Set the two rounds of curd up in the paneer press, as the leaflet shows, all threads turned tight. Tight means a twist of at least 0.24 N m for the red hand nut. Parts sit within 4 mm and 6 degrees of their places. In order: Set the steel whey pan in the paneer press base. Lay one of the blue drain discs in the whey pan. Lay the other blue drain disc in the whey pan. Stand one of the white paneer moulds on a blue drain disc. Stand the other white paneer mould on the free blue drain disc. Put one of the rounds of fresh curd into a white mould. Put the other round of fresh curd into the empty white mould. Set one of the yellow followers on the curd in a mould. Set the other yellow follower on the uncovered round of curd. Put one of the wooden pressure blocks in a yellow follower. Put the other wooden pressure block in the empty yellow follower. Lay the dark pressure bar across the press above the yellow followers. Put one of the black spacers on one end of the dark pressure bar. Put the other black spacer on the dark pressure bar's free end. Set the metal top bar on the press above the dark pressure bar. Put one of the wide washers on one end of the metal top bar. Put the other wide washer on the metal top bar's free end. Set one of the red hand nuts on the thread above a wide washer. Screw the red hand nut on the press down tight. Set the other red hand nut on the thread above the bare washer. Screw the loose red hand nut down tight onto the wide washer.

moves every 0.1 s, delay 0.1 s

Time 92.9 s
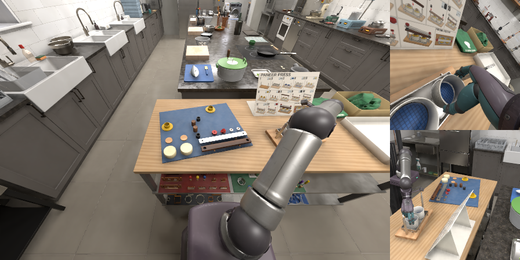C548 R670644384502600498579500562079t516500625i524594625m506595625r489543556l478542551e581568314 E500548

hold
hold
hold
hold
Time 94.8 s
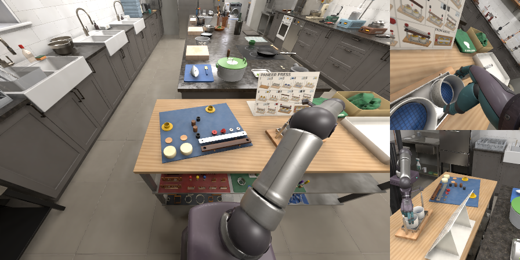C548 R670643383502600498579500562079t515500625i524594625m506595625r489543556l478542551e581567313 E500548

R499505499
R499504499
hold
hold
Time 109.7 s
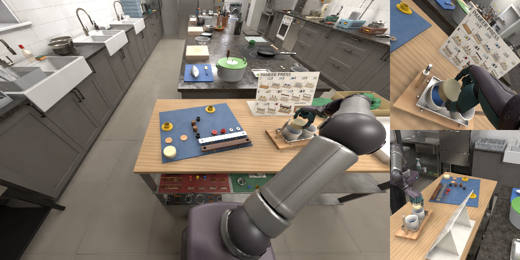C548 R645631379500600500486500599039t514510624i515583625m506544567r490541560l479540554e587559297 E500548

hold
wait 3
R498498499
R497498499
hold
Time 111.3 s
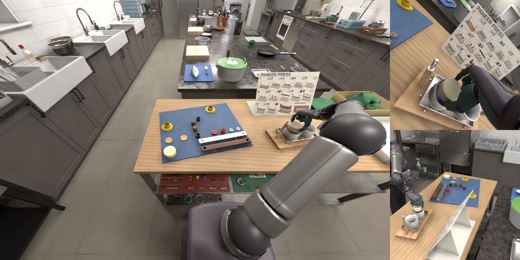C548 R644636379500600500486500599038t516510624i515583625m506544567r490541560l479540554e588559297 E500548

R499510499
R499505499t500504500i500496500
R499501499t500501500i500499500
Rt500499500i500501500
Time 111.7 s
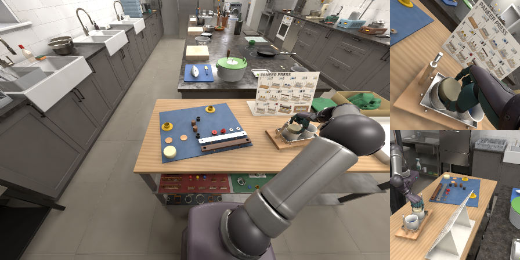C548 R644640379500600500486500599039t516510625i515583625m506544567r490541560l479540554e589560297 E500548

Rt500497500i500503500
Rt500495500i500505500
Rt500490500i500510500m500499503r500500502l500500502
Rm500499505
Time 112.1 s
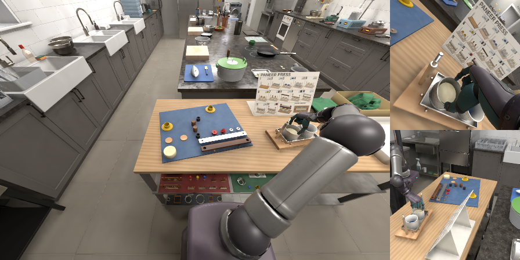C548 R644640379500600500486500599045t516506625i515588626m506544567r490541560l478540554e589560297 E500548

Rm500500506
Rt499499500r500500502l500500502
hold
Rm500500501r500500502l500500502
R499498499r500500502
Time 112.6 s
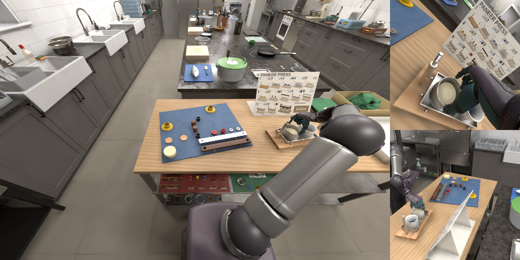C548 R644640379500600500486500599055t515499625i515594626m506544573r490541563l478540558e589560297 E500548

R499492499
R499484499r500499501
R497468499r500499501l501499501
R493455498
R479449495500499500500
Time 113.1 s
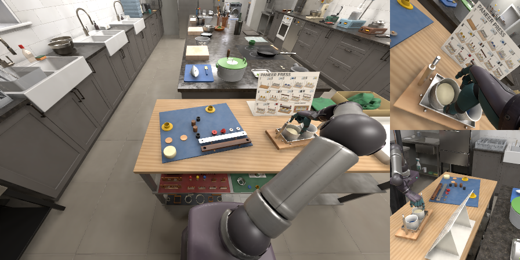C548 R644638379500600500486500599055t515499625i515594626m506544574r490541565l478540558e588559297 E500548

R463451493
R446463490500498500500
R435477489500497500500
R429491488500497500500
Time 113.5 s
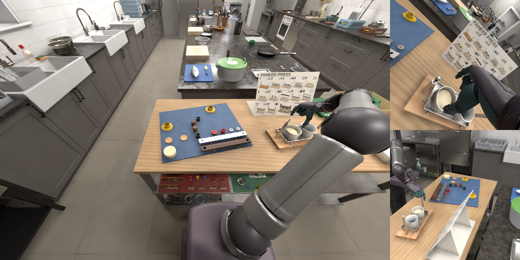C548 R635622377500600501485499599055t515499625i515594626m506544574r490540566l479539559e579550292 E500548

R427500487500497500500
R425506487500497500500
R426508486500497500500
R426510487499496500500
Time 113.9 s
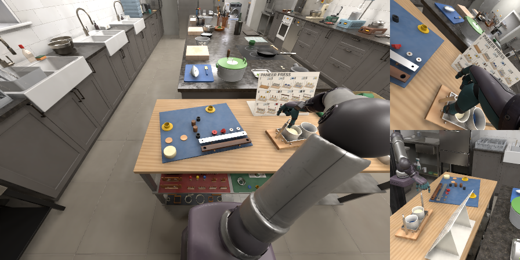C548 R613620374500600501482499598055t515499625i515594626m506544574r490540566l479539559e566540284 E500548

R427510486
R426511487499497500500
R426510487500497501500
R427510487500496501500
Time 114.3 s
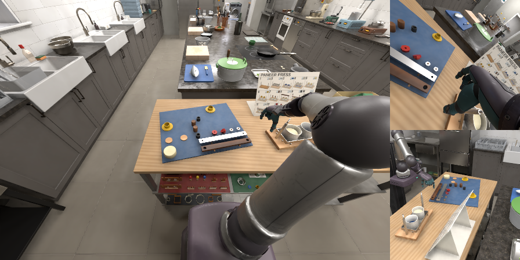C548 R589623370501600500479500598055t515499625i515594626m506544574r490540566l479539559e554535277 E500548

R427510487
R427511486500496500500
R427511486
R427511486500496500500
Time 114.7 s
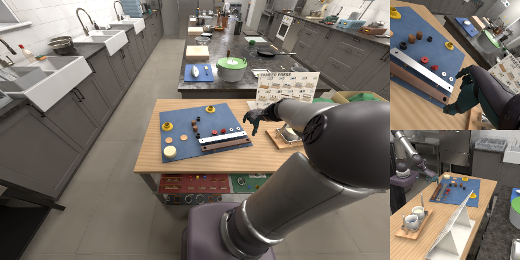C548 R566627366500600500475500597055t515499625i515594626m506544574r490540566l479539559e546532270 E500548

R427510487
R427510487500496500500
R427510487
R427511487500496500500
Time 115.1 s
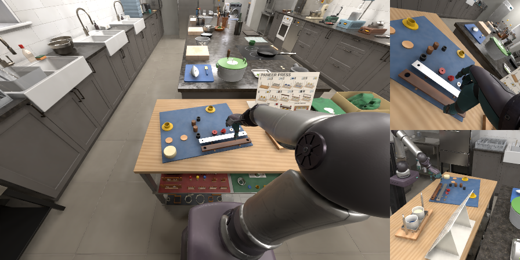C548 R543630362500600500472500596055t515499625i515594626m506544574r490540566l479539559e540531264 E500548

R428511487
R428511488500497500500
R427510488500497501500
R427510488500497501500
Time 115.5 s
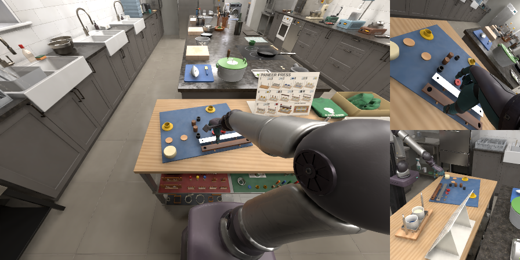C548 R520634358501600500468500595055t515499625i515594626m506544574r490540566l479539559e538531262 E500548

R427510487500497501500
R426510487501497501500
R426510487501497501500
R426511488
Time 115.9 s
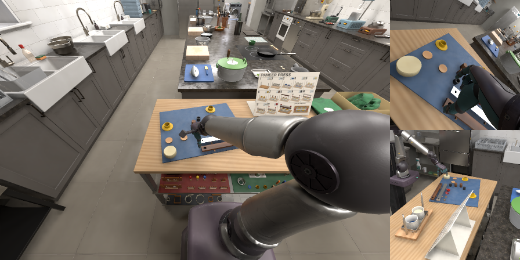C548 R500637355501600500465501594055t515499625i515594626m506544574r490540566l479539559e537531266 E500548

R428513488500498501500
R433517488500498501500
R442521489500498500500
R458521492
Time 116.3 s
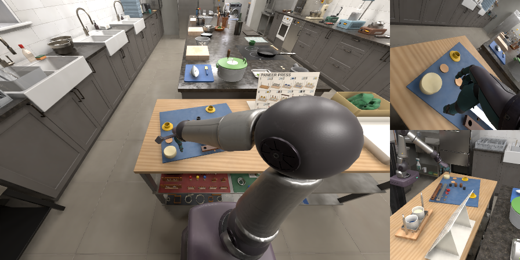C548 R474642351500600500462501593055t515499625i515594626m506544574r490540566l479539559e529533274 E500548

R475519495
R489513497
hold
hold
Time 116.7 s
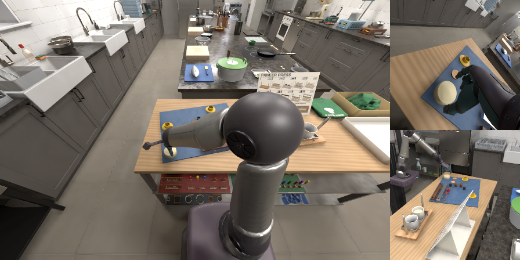C548 R463648349501600500461501592055t515499625i515594626m506544574r490540566l479539559e521535279 E500548

hold
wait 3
R502499500
hold
hold
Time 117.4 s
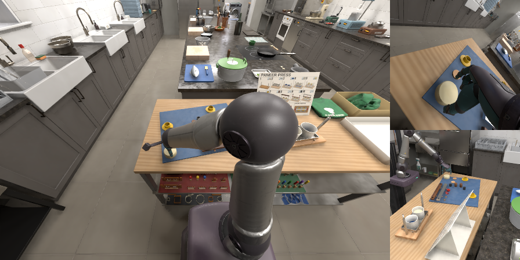C548 R463649349501600500461500592055t515499625i515594626m506544574r490540566l479539559e520535280 E500548

R502500499
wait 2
R501499499
hold
R501501499
R501504499
R501510499
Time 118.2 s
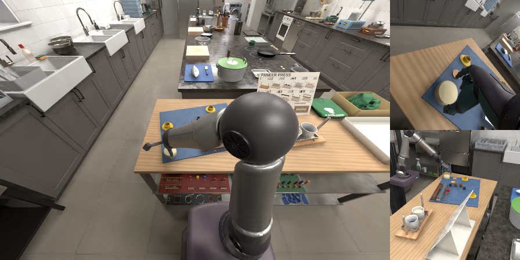C548 R463649349501600500461500592055t515499625i515594626m506544574r490540566l479539559e520535280 E500548

R501516499501499501500
R501518499
R501517499
R501511499t501504500i500495500
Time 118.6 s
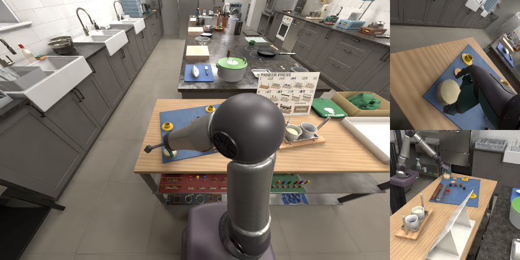C548 R463654349500600500461500592055t515499625i515594626m506544574r490540566l479539559e516536280 E500548

R501506499
Rt500504500i500496500
R501500499500501500500t500504500i500496500
Rt500504500i500495500
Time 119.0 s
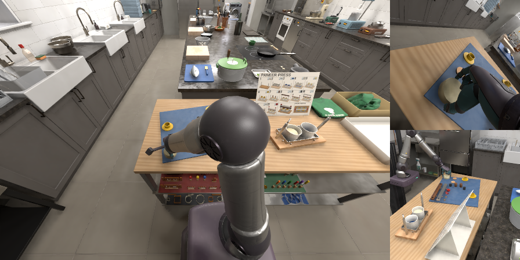C548 R463656349500600501460499592048t515503625i515589626m506544574r490540566l479539559e513537280 E500548

Rt500504500
R501499499500500500500t500502500i500497500
Rt500504500i500495500m500500498r500500498l500500498
Rm500500497r500500497
Rt500506500i500494500m500500497l500500497
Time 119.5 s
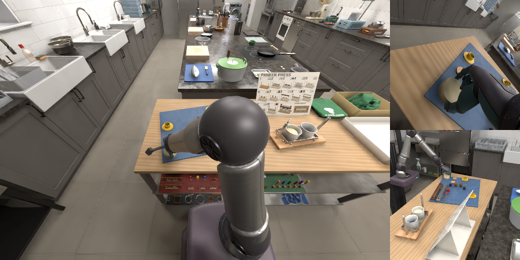C548 R463657349500600500461500592045t515506625i515587625m506544573r490540564l479539558e513537280 E500548

Rm500500497r500500497
Ri500494500m500500497l500501498
Rm500500497r500501498l500501498
R501496499
R501490499
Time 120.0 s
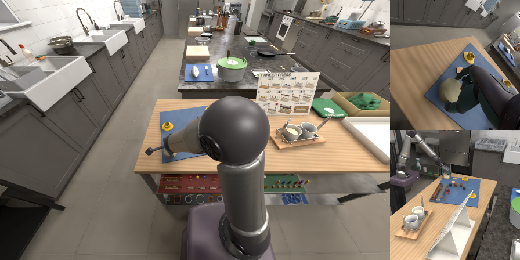C548 R463657349500600500461500592043t515506624i515586625m506544569r491540561l479540555e513537280 E500548

R509480501t500506500m500500499r499501499
R522470503500502500500
R538465505500504500500
R554467507500505500500
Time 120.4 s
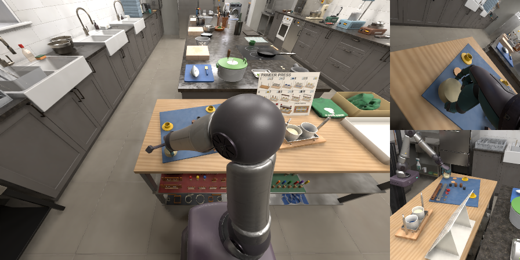C548 R464653349500600500461500592042t515507624i515585625m506544567r490541560l478540554e519535279 E500548

R564472509500506500500t500506500i501494500
R570476510500507500500
R572478511500507500500
R572479511500507500500
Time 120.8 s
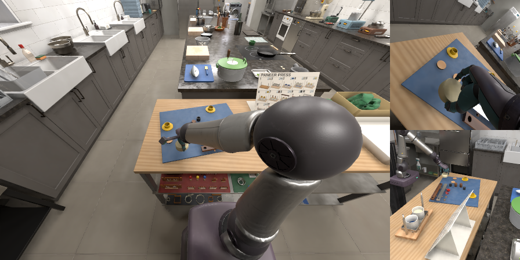C548 R483642352500600500468499595041t515508624i515585625m506544567r490542560l478540554e531532272 E500548

R572480511500507500500
R573480511500507500500
R573480511500508500500
R573479511500508500500
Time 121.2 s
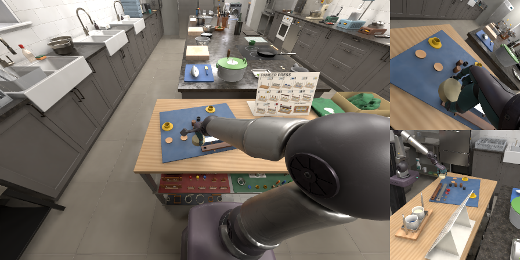C548 R506636356499600500475500597041t515508624i516584625m506544567r490542560l478540554e537531263 E500548

R573479511500508500500
R573479511500508500500
R574479511500508499500
R574480511500509499500
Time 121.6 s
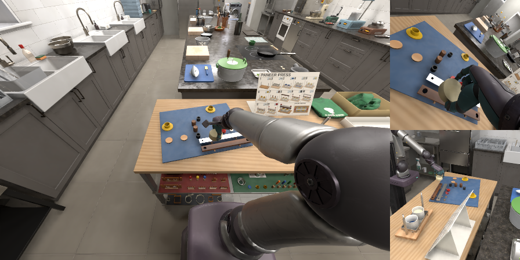C548 R528630360499600500484500599040t515509624i516584625m506544567r490542560l478540554e537531259 E500548

R573480511500509499500
R573480511500509500500
R573480511500509500500
R573479511501510500500
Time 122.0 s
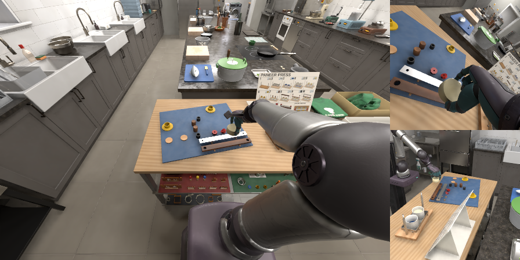C548 R551624364500600500494500600040t515509625i516584625m506544567r490542560l478540554e538531261 E500548

R573480510500510500500
R573480510500510500500
R573480510500509499500t501506500i500495500
R573480511500509499500
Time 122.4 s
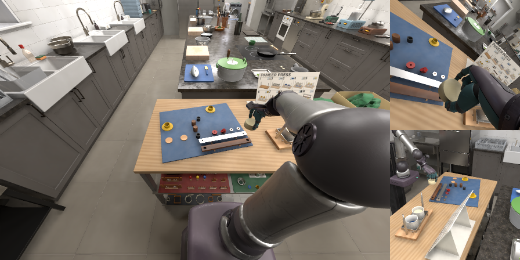C548 R574618368499600500505500600040t515509625i516583625m506544567r490542560l478540554e541531267 E500548

R573480511500509499500
R573480511500510500500
R572480510501510500500
R572479510501510500500
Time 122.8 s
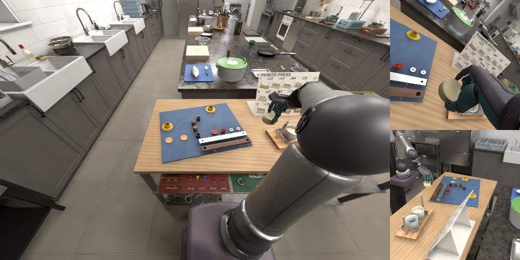C548 R597611372500600500515500599039t516509625i515583625m506544567r490542560l478540554e548533276 E500548

R572479510501509500500
R572479510500509500500
R572480510500508499500
R572480510500509499500
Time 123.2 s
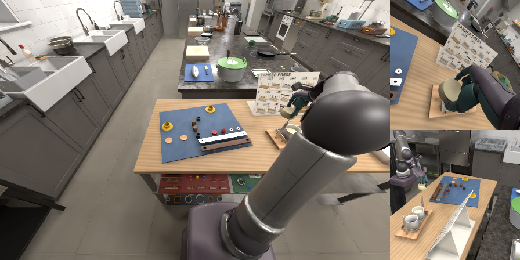C548 R620605376499600500525500597039t516510625i515583625m506544567r490542560l478540554e557538285 E500548

R572482510500509499500
R572484511500509500500
R572489511501509500500
R572495511501509500500
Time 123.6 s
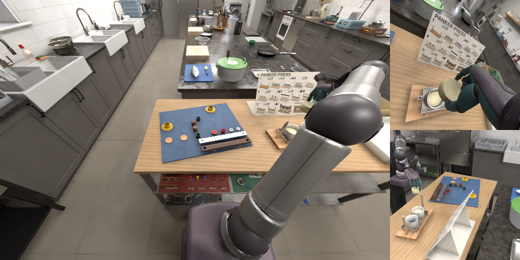C548 R641600379499600500533500594039t516510625i515583625m506544567r490542560l478540554e570547295 E500548

R565507510501509499500
R553523508500509499500
R537540505500508499500
R521555502501506499500
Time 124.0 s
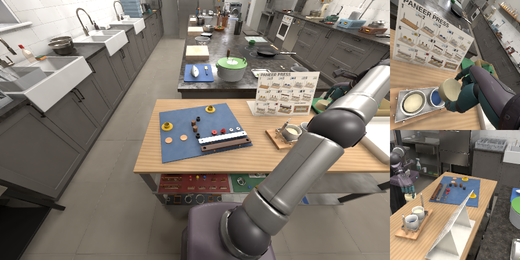C548 R665601383499600500543501590039t516510625i515583625m506544567r490542560l478540554e587564304 E500548

R508563501501504499500
R501565500
R499558499
R499544499
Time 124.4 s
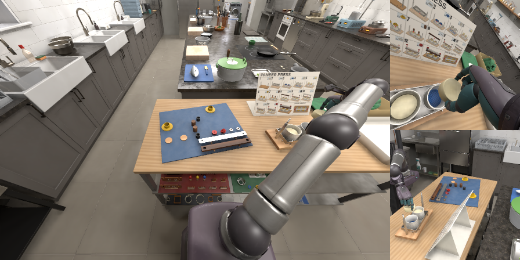C548 R670620384499600500548500588039t516510625i515583625m506544567r490542560l478540554e589568306 E500548

R499529499
hold
hold
hold
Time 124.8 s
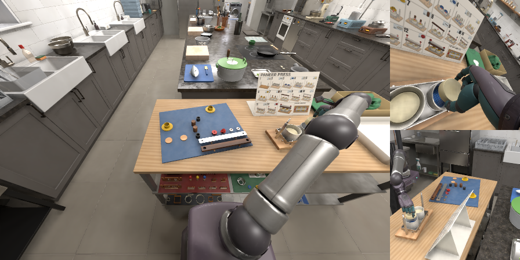C548 R670632384500600500548500587039t516510625i515583625m506544567r490542560l478540554e589568306 E500548

hold
hold
Rt499504500i500494500
R498499498
R497498498
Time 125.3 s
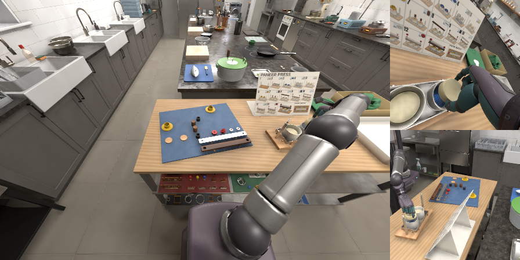C548 R670632384500600500548500588039t515510625i515583626m506544567r490542560l478540554e589568306 E500548

hold
hold
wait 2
R499503498
R499507497
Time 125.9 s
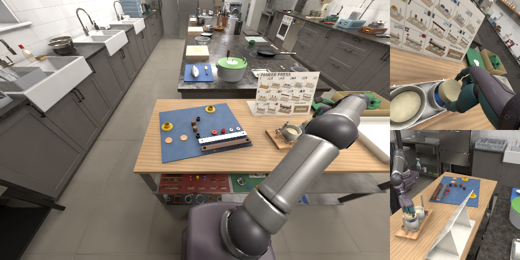C548 R670632384500600500548500588039t515509625i515582626m506544567r490542560l478540554e589568306 E500548

R500513497
R500517498
R500518498
R499515499
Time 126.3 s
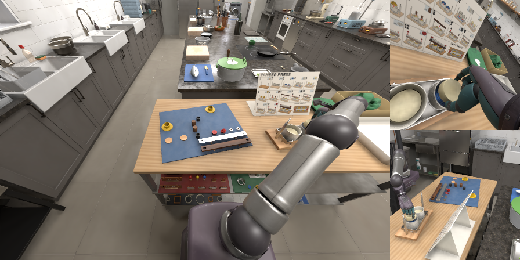C548 R670636384500600500548500588039t515509625i515582626m506544567r490542560l478540554e589568306 E500548

R499509499500501500500
Ri500497500
Rt500501500i500499500
Rt500499500i500501500
